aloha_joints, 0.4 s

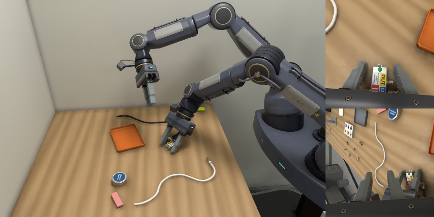R joints 7 45 -4 59 29 83 151, 591 -178 205, -2 73 -68, 23 -66 -71, 26. L joints -49 78 -3 66 121 -59 114, 534 -146 19, 54 30 -79, 49 -87 0, 52. Torso joints 425. Camera 729 657 723, -18 -82 -54, -98 22 -1
[-0.847, 1.356, -0.054, 1.157, 2.105, -1.028, 1.984, 0.47, 0.125, 0.784, -0.073, 1.036, 0.510, 1.455, 2.627, 0.24, 0.425]

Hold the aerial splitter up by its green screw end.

[-0.847, 1.357, -0.053, 1.153, 2.106, -1.030, 1.981, 0.11, 0.125, 0.784, -0.073, 1.036, 0.510, 1.455, 2.627, 0.24, 0.425]
